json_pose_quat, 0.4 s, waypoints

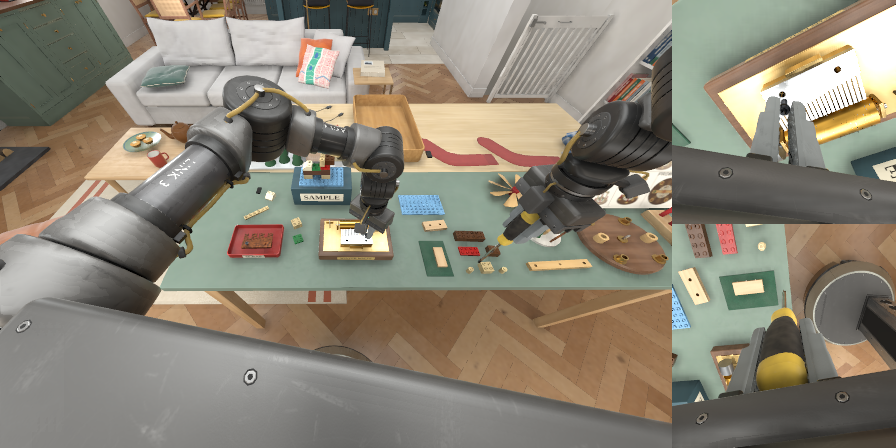R 432 -300 296, 0 0 -100, -96 -29 0, 29. L 502 -15 105, 0 0 -100, 50 87 0, 10. Base. Head 10 54. Camera 122 12 668, 57 10 -81, 17 -98 0
{"right": {"position": [0.432, -0.300, 0.296], "rotation": [0.002, -0.803, 0.596, 0.000], "gripper": 0.029}, "left": {"position": [0.502, -0.015, 0.105], "rotation": [0.002, -0.256, -0.967, 0.000], "gripper": 0.010}, "base": [0.000, 0.000, 0.000], "head": [0.175, 0.950]}

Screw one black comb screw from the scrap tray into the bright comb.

{"right": {"gripper": 0.000}, "left": {"position": [0.502, -0.017, 0.094], "gripper": 0.000}, "head": [0.172, 0.949]}
